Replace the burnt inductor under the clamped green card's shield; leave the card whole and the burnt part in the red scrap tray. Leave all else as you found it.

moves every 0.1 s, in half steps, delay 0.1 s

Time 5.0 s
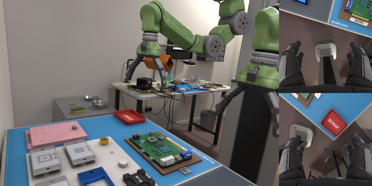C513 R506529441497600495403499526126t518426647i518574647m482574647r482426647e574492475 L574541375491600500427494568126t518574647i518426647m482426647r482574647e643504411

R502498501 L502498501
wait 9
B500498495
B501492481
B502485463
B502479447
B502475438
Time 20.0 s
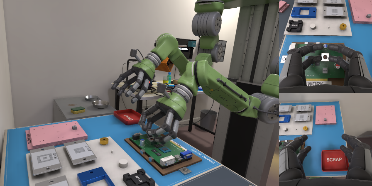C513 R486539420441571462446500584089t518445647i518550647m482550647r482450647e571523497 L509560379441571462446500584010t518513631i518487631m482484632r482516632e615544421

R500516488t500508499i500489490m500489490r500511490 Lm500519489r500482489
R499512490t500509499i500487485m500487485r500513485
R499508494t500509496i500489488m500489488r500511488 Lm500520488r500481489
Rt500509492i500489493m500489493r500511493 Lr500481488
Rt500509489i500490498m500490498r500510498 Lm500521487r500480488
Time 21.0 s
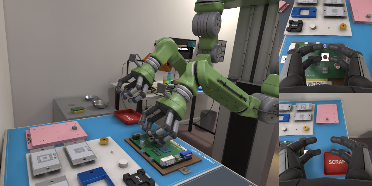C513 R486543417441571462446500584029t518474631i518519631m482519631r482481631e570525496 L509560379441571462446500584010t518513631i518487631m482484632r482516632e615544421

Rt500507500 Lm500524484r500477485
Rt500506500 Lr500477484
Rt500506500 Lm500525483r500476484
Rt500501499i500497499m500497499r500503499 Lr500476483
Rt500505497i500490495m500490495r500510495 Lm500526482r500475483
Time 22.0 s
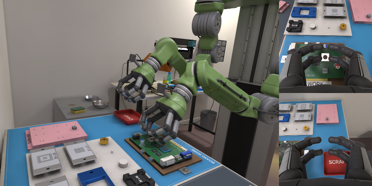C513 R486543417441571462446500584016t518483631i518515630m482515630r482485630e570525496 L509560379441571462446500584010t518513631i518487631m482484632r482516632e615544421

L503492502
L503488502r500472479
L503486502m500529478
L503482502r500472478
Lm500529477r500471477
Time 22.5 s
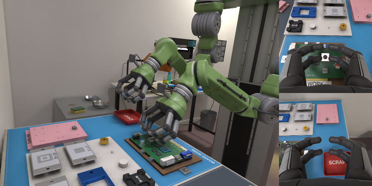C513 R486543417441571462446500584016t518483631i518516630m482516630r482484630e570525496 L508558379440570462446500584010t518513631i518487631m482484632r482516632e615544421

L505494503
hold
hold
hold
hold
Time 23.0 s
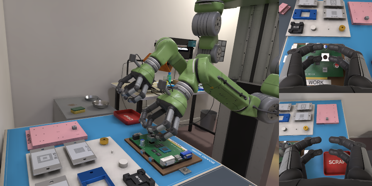C513 R486543417441571462446500584016t518483631i518516630m482516630r482484630e570525496 L509558380441571462446500584010t518513631i518487631m482484632r482516632e614544421

hold
hold
R502498501 L502492501
R503498499 L503484499
R508500491 L507472493
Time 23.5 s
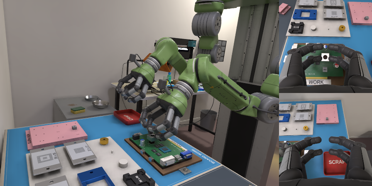C513 R486543417441571462446500584016t518483631i518516630m482516630r482484630e570525496 L509557380441571462446500584010t518513631i518487631m482484632r482516632e614544421

R519504477 L512466484
R534508455 L525464466499500502500
R547512435 L538464446
R559516416499500502500 L551472428498500503500
R568518405 L559476416
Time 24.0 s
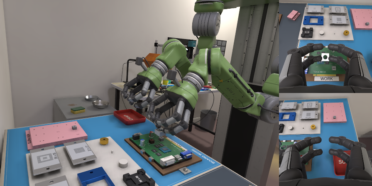C513 R493545406441571462446500584016t518483631i518516630m482516630r482484630e570525493 L515548371440570462446500584010t518513631i518487631m482484632r482516632e615543419

R570520405 L563482412498498503500
R566520409 L562480414498498503500
R552522426 L555480421496500502500
R539522449 L547482435
R523520474 L533488454
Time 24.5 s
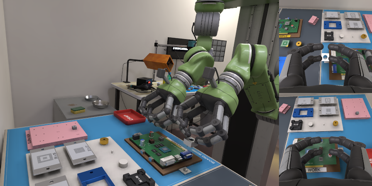C513 R509551383440570462446499584016t518483631i518516630m482516630r482484630e570524480 L530544349438567460446500584010t518513631i518487631m482484632r482516632e620543414

R510514492 L521492473499498502500
R503508499498500499500 L509494489
L504498498
hold
hold
hold
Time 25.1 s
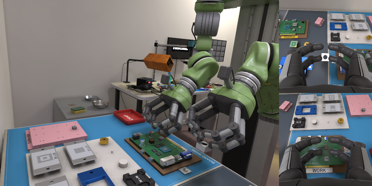C513 R511554381440570462446500584016t518483631i518516630m482516630r482484630e570525477 L534542343438567460446500584010t518513631i518487631m482484632r482516632e621543411

hold
hold
hold
R501498503
R500498504 L500498504
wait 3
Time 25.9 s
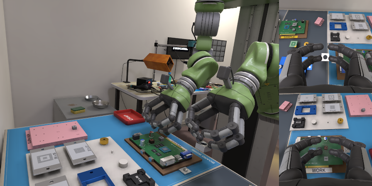C513 R511554381440570462446500584016t518483631i518516630m482516630r482484630e570525478 L533542344438567460446500584010t518513631i518487631m482484632r482516632e621543412

R496504500
R492508498
R490516496
R489522495500498500500
R489524498
R493518500
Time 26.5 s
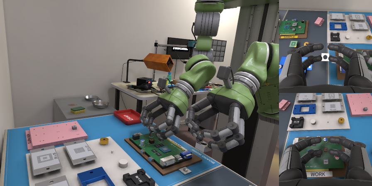C513 R508558380441571461446500584016t518483631i518516630m482516630r482484630e569526476 L533542344438567460445500584010t518513631i518487631m482484632r482516632e621543412

R497514501
R500508500
hold
hold
hold
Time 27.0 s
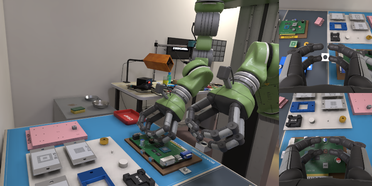C513 R508561379441571461445500584016t518483631i518516630m482516630r482484630e569527476 L534542344438567460446500584010t518513631i518487631m482484632r482516632e621543412

Rt500506500i500495500m500495500r500505500
hold
Rt500506500
Rt500504500i500495500m500495500r500505500
Rt500503500i500495500m500498500r500501500
Rt500503500i500495500m500500499r500500499
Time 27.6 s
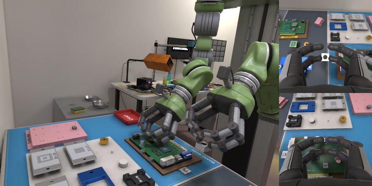C513 R508561379441570461445500584003t518491631i518510630m482512631r482488631e569527476 L534542344438567460446500584010t518513631i518487631m482484632r482516632e621543412

R501500503t500504500i500495500m500500499r500500499
Rt500504500
R501498503t500500498i500498498m500496498r500504498
R501494503t500500498
R501486503t500501498i500496497m500495498r500506498
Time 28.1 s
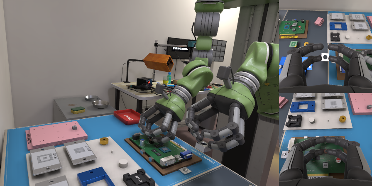C513 R508561379441571461445500584000t518493631i518506631m482511630r482488631e569527476 L533542344438567460446500584010t518513631i518487631m482484632r482516632e621543412

R501474503
R499464509i500497499
R495456520
R487460544499500502500
R480470567
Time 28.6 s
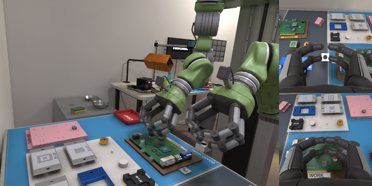C513 R507553382440570461445500584000t518493630i518506630m482512631r482488631e569525479 L533542344438567460446500584010t518513631i518487631m482484632r482516632e621543412

R472484591498500503500
R464494607497502505500
R461502617497502505500
R462502620497500505500
R464504616497500505500
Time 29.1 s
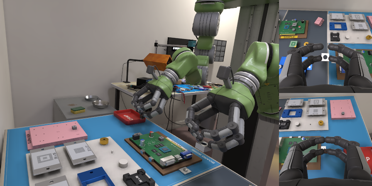C513 R498550408438567459445501584000t518493630i518506630m482512631r482488631e575529500 L533542344438567460446500584010t518513631i518487631m482484632r482516632e621543411

R465506610
R470510594500502504500
R477512572500502504500
R485516547
R493514524
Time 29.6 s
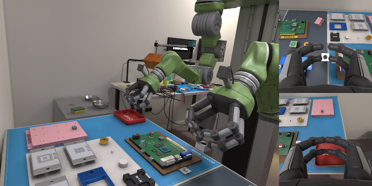C513 R490552432436565458445500584000t518493630i518506630m482512631r482488631e584530511 L533542344438567460446500584010t518513631i518487631m482484632r482516632e621543411

R499510509
hold
Ri500498499
L502498501
hold
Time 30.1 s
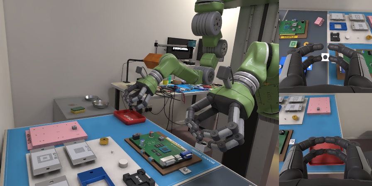C513 R490554433436565458446500584000t518493630i518506630m482512631r482488631e585530511 L533542344438567460446500584010t518513631i518487631m482484632r482516632e621543411

hold
hold
Rt500501500
hold
Rt500501499
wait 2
R502508501
R502516501
R502526501499500502500
R500530500
R502524501
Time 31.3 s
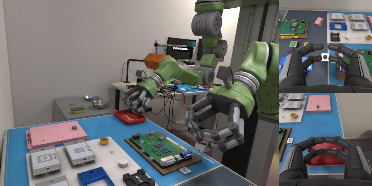C513 R490560433436564458446500584000t518493630i518506630m482512631r482488631e585531512 L533542344438567460446500584010t518513631i518487631m482484632r482516632e621543411

R502512501i500497499
hold
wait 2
Rt500501500i500499499m500496498r500504498
Rt500495500i500505500m500501499r500499499
Rt500489501i500512500m500506499r500494499
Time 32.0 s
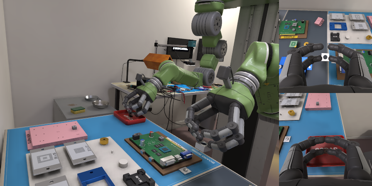C513 R490561433435564458446500584000t518492630i518506630m482512631r482488631e585531512 L533542344438567460446500584010t518513631i518487631m482484632r482516632e621543411

Rt500488502i500514501m500508500r500492500
Rt500492500
Rr500496500
Ri500502500
hold
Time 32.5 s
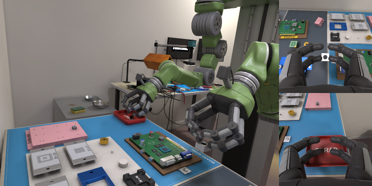C513 R490561433435564458446500584024t518480630i518520631m482519631r482481631e585531512 L533542344438567460446500584010t518513631i518487631m482484632r482516632e621543411

hold
hold
hold
R502494501
R500484500
R500470500
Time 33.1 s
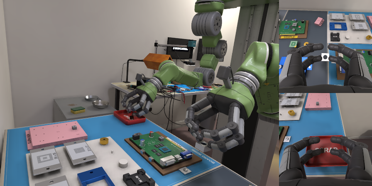C513 R490561433435564458446500584024t518480630i518520631m482519631r482480631e585531512 L533542344438567460446500584010t518513631i518487631m482484632r482516632e621543411

R493460493
R480458483501500498500e474486474 Le500502500
R462464467
R444476449502500497500
R431488436502500497500
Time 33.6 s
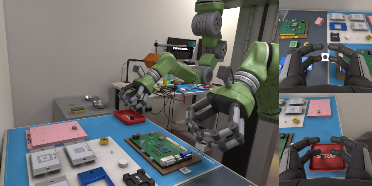C513 R484552428436565459446500584024t518480630i518520631m482520631r482480631e576529503 L534542344438567459445500584010t518513631i518487631m482484632r482516632e621543411

R422494428502500497500
R419498426503500495500
R419496426503500495500
R420498427502500497500
R424500430502500497500
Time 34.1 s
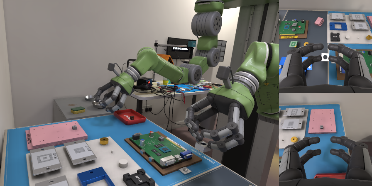C513 R463551409439569461446500584024t518480630i518520631m482520631r482480631e554524483 L533542344438567459445500584010t518513631i518487631m482484632r482516632e621543411

R433504440
R450508455499500497500
R468512471
R485510486
R498508496
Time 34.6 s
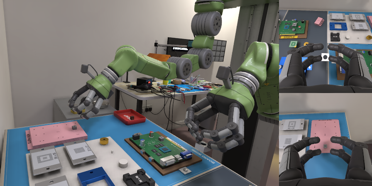C513 R449553396441571462446500584024t518480630i518520631m482520631r482480631e542518472 L533542344438567459445500584010t518513631i518487631m482484632r482516632e621543411

hold
hold
hold
hold
hold
R498504499t500504500i500497500m500497500r500503500
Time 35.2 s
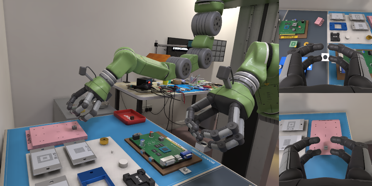C513 R449554396441571461446500584024t518480630i518520631m482520631r482480631e542518472 L533542344438567460446500584010t518513631i518487631m482484632r482516632e621543411

R495508497t500503500i500497499m500497499r500503499
R491514495t500505498i500493497m500493497r500507497
R490520494t500500499i500499500m500499500r500501500
R490522496t500502499i500495498m500495498r500505498
R494520499t500499502i500502502m500502502r500498502
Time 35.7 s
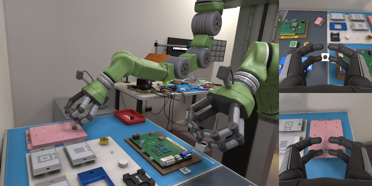C513 R446558394441571461446500584015t518484629i518515630m482515629r482485629e541518471 L533542344438567460445500584010t518513631i518487631m482484632r482516632e621543411

R498512499i500501501
R502508501t500499501
hold
hold
hold
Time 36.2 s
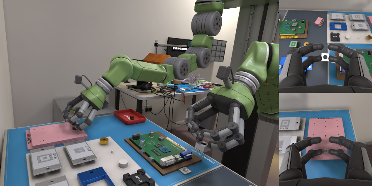C513 R446561394441571461446500584017t518483631i518516630m482516631r482483631e540518470 L533542344438567460446500584010t518513631i518487631m482484632r482516632e621543411

Rt500506500i500495500m500495500r500505500
hold
Ri500495500m500495500r500505500
Rt500504500i500495500m500495500r500505500
Ri500495500m500495500r500505500
Rt500503500i500495500m500499499r500500499
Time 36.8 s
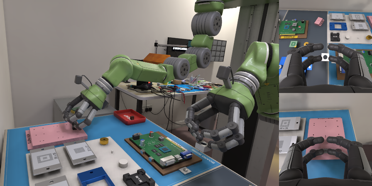C513 R446561394441571461446500584002t518491631i518509631m482512632r482488632e540518470 L533542344438567460446500584010t518513631i518487631m482484632r482516632e621543411

Rt500504500i500495500r500500499
Rt500504500
Rt500499499i500499499m500498499r500502499
R502494501t500500498i500497497m500495498r500505498
R502486501
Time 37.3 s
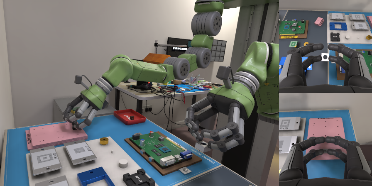C513 R446561394441571461446500584000t518492630i518506630m482511631r482488631e540518470 L533542344438567460446500584010t518513631i518487631m482484632r482516632e621543411

R502474501t500503498i500496497m500494497r500506497
R507466500i500496498m500493497r500507497
R520460498t500501500i500498500m500495498r500505498
R542460493
R565470486i500498499
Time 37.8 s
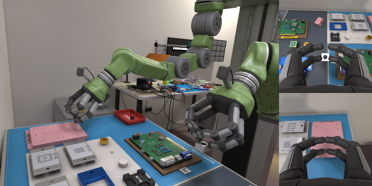C513 R450553393441570461446501584000t518492630i518505630m482511631r482488632e543517471 L533542344438567460446500584010t518513631i518487631m482484632r482516632e621543411

R587482481
R604492477t500501499
R610496474
R613498473
R613500473
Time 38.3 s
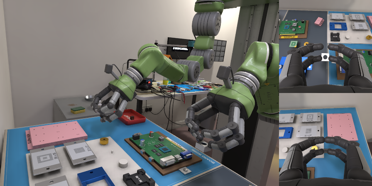C513 R476550387440570461446500584000t518492630i518505630m482511631r482488632e556522474 L533542344438567460445500584010t518513631i518487631m482484632r482516632e621543411

R612502475
R609502476501498498500
R602504479
R587510481
R565522486500500500500
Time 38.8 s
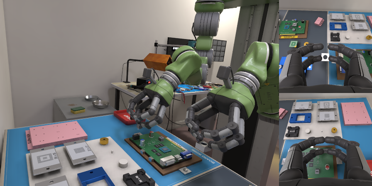C513 R503551381441571461445500584000t518492630i518505630m482511631r482488632e567524476 L534542344438567460445500584010t518513631i518487631m482484632r482516632e621543411

R540528492
R518530497
R504522500
R501514503
R501506503
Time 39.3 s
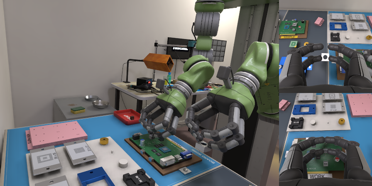C513 R508558380441571461445500584000t518492630i518505630m482511631r482488632e569526476 L533542344438567460446500584010t518513631i518487631m482484632r482516632e621543411

hold
hold
R501502503500498500500
R501506503
R501510503500498500500
R499508502
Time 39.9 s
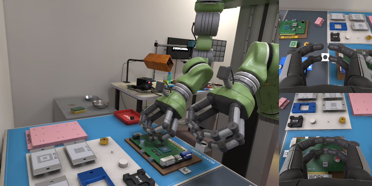C513 R508559380441571461444500583000t518492630i518505630m482511631r482488632e569527477 L533542344438567460446500584010t518513631i518487631m482484632r482516632e621543411

R501508503
R501508503
hold
hold
hold
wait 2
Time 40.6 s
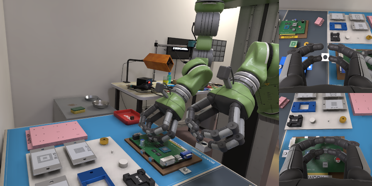C513 R508560379441571460444500583000t518492630i518505630m482511631r482488631e569527477 L534542344438567460446500584010t518513631i518487631m482484632r482516632e621543411

hold
R500502504
R500500504
hold
R499500502
hold
R502500501
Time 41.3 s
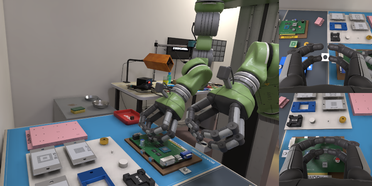C513 R508560380441571461444500583000t518492630i518505630m482511631r482488631e569527477 L533542344438567460445500584010t518513631i518487631m482484632r482516632e621543411

R503500499
R504500500
hold
R502498504
hold
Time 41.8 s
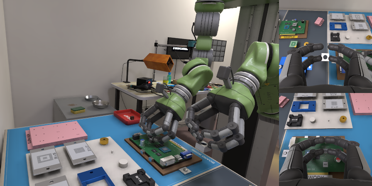C513 R508560379441571461444500583000t518492630i518505630m482511631r482488632e569527477 L533542344438567460446500584010t518513631i518487631m482484632r482516632e621543411

R500498504
hold
R498498503
R498498503r500505497
R496498502
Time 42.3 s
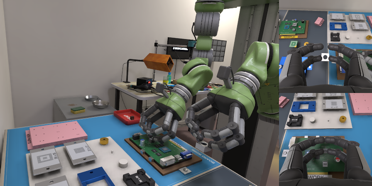C513 R508560380441571461444500583000t518492630i518505630m482511631r482488632e569527477 L534542344438567460445500584010t518513631i518487631m482484632r482516632e621543411

R499502502
R502504501
hold
hold
R501500503
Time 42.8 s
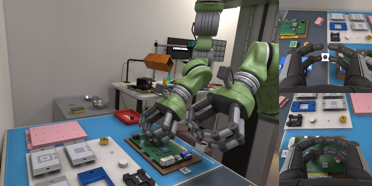C513 R508561380441571461444500583000t518492630i518505630m482511631r482487632e569527477 L533542344438567460446500584010t518513631i518487631m482484632r482516632e621543411

hold
hold
hold
Rt500500499i500500499m500497498r500504498
Rt500495500i500506500m500502498r500499498
Rt500490501i500512501m500507499r500494499
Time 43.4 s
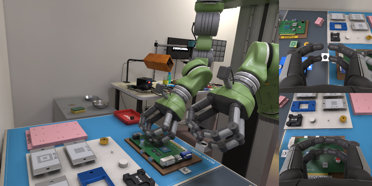C513 R508561380441571461444500583000t518491630i518506630m482511631r482487631e569527477 L533542344438567460446500584010t518513631i518487631m482484632r482516632e621543411

Rt500489501i500514501m500509500r500493499
hold
hold
hold
hold
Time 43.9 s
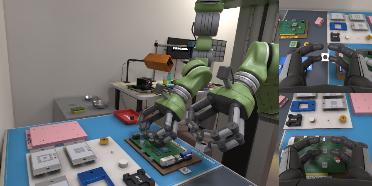C513 R508561380441571461444500583024t518480631i518520631m482520631r482480630e569527477 L533542344438567460446500584010t518513631i518487631m482484632r482516632e621543411

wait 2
R501496503
R501492503
R501480503 L498498508
R500466504e499484497 L491500518e499502502
R493456515 L478504536e495504509
R484450530 L463508557501500498500
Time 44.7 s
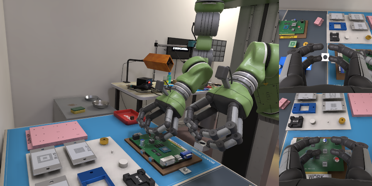C513 R508556380441571460444500583024t518480631i518520631m482520631r482480630e569525477 L532543346438567460445500584010t518513631i518487631m482484632r482516632e620544413

R471454555499500502500 L450512577
R456460576498500503500 L438514593
R447472594498502503500 L435516598501502498500
R442476603498502503500 L437516598
R443480601498502503500 L445522586503502499500
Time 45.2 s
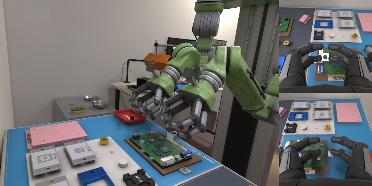C513 R497546398440569460444500583024t518480631i518520631m482520631r482480630e570525490 L517547367439568460446500584010t518513631i518487631m482484632r482516632e616544418

R446482591498502503500 L457530565
R458484573 L474534543
R471488550501502503500 L486534522
R485492528 L496528510
L502518501
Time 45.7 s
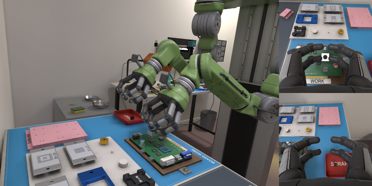C513 R486542417438567459445500583024t518480631i518520631m482520631r482480630e572526498 L509555380439569461446500584010t518513631i518487631m482484632r482516632e615544421

R501498503 L503508499
hold
hold
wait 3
L503498499
hold
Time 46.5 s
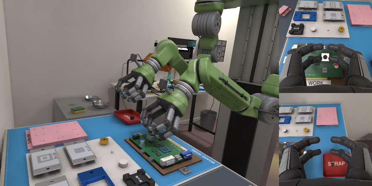C513 R485542417438567460445500584024t518480631i518520631m482520631r482480630e572526498 L509557380439569461446499584010t518513631i518487631m482484632r482516632e616545421

L503498499
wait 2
L502504501501498498500
L502508501
L502510501501500498500
L502510501
